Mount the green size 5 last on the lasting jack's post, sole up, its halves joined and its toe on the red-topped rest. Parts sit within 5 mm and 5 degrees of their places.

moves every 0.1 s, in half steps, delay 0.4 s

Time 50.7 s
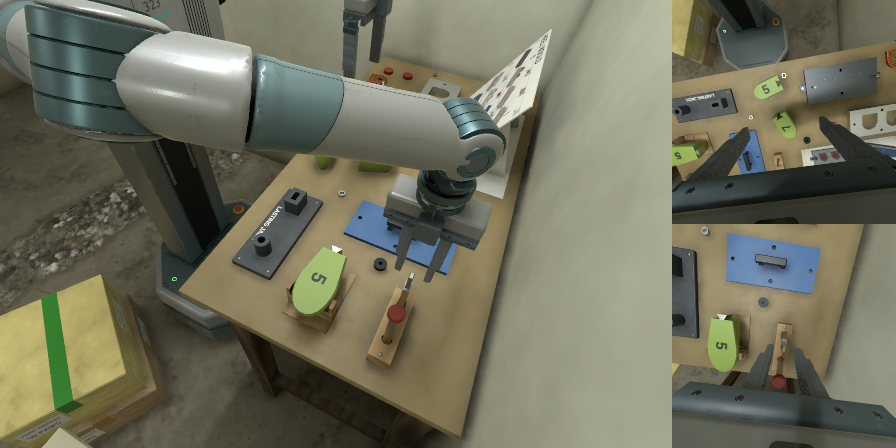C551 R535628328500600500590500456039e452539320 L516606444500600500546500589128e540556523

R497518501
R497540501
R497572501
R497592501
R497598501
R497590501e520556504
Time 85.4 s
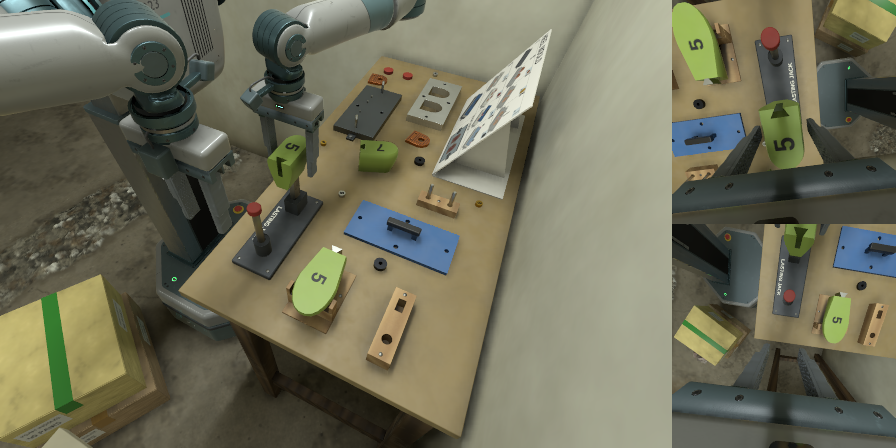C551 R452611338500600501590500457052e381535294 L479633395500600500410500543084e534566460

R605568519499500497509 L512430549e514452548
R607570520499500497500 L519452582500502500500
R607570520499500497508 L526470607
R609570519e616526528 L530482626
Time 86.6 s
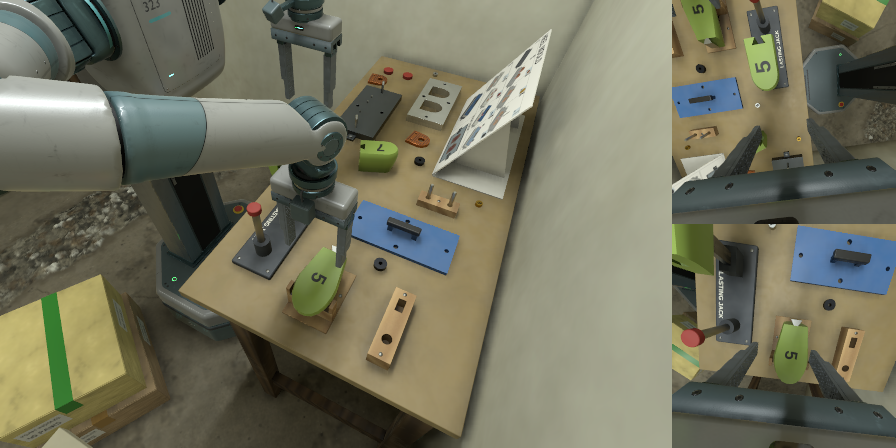C551 R497642344499600500590500456095e431543304 L488611429500600499410501544084e542553496

hold
hold
hold
hold
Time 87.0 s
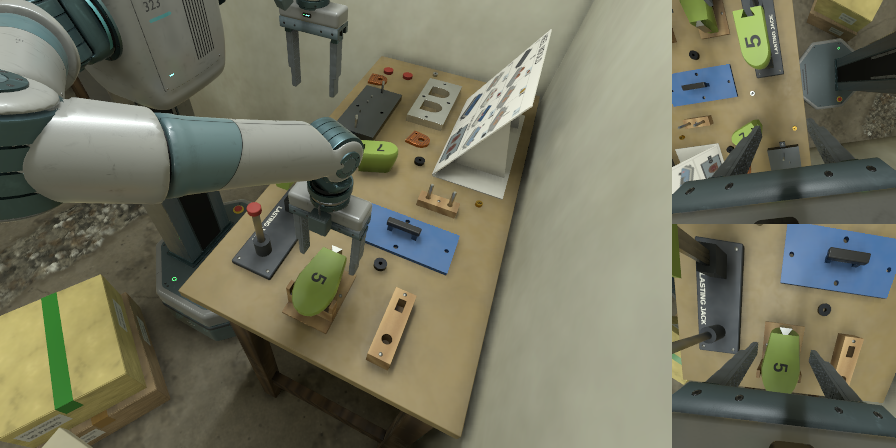C551 R500648345500600500590500456095e433546304 L490611436500600500410500544084e542553502

R500498500
hold
R498498499
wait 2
R497516501500498500500
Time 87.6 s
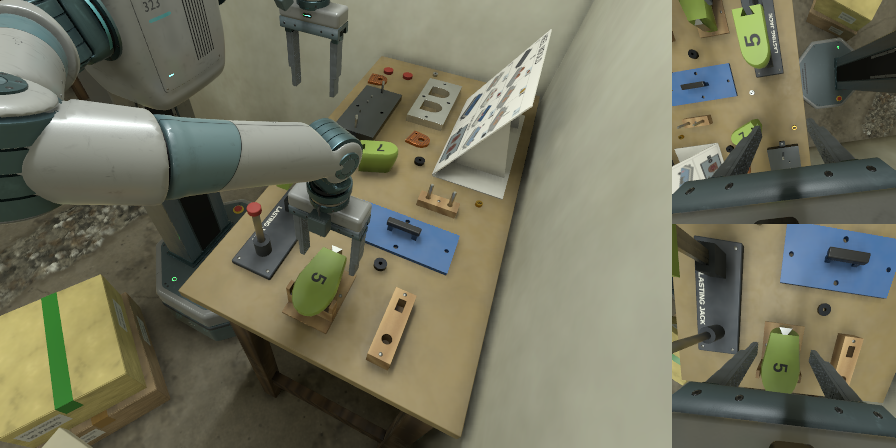C551 R500648345500600500590499456095e433546304 L490611436500600500410500544084e542553502

R497536503
R494558504
R494566504
R495560502
R497548503e517528505
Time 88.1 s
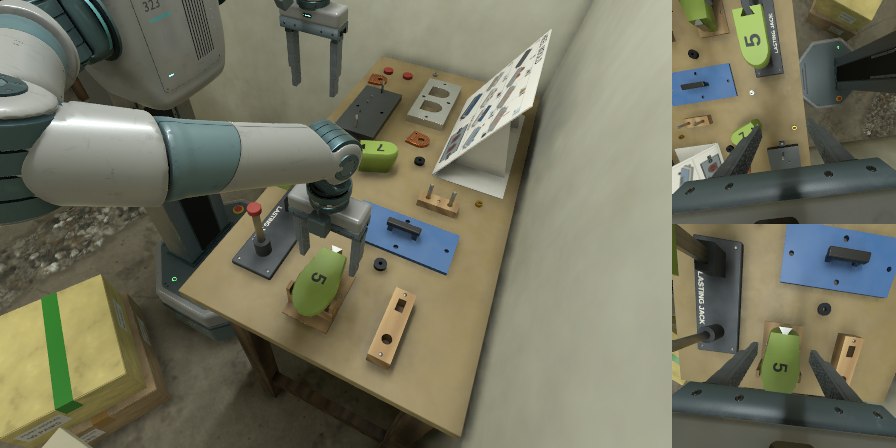C551 R500650345500600500590500456095e433547304 L490611436500600500410500544084e542553502

R499528502
hold
hold
R497498501502500501460
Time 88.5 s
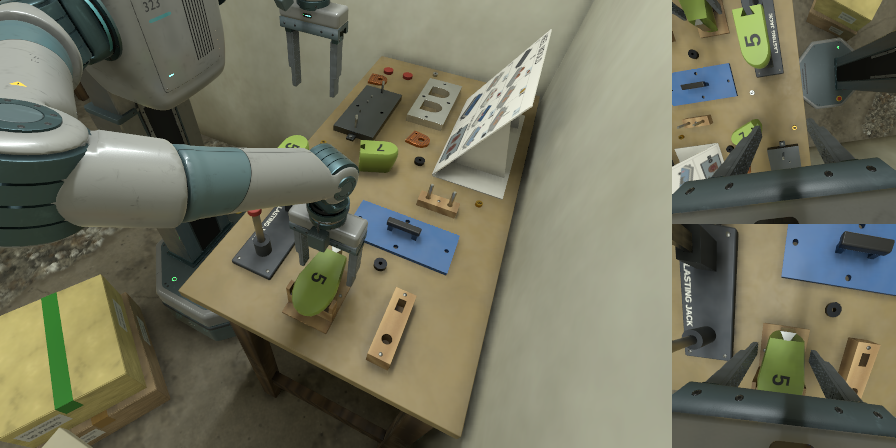C551 R499660345500600500590500457095e435553304 L490611436500600500410500544084e542553502

R497498501502500501460
R497498501500500500460
R497498501500500500490
R499498502500500500490
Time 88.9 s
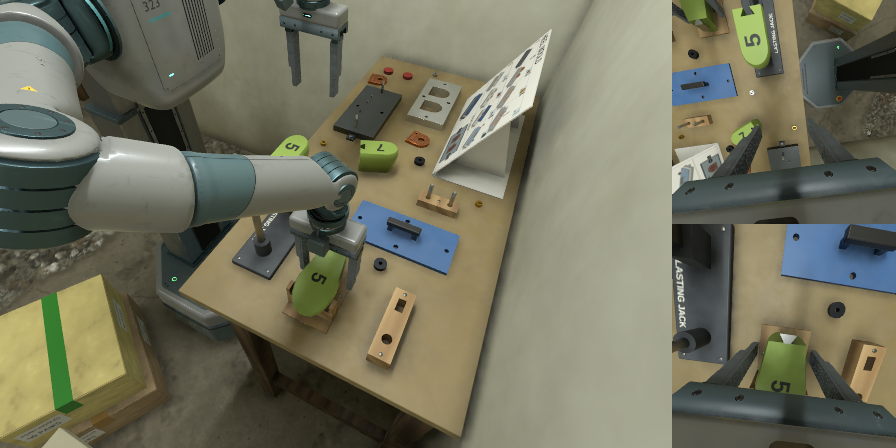C551 R499662345500600500590500457087e436554304 L490611436500600500410500544084e542553502

R499498502500500500490
hold
hold
hold
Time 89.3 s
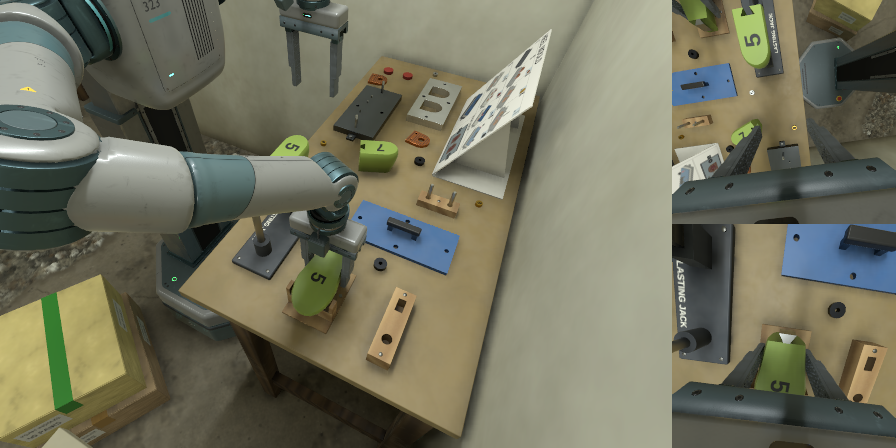C551 R499662345500600500590500457071e436554304 L490611436500600500410500544084e542553502

hold
R501478503
R500454504498498499500
R499420508
R490394513
R474384526e475432502
R459384539e472430503
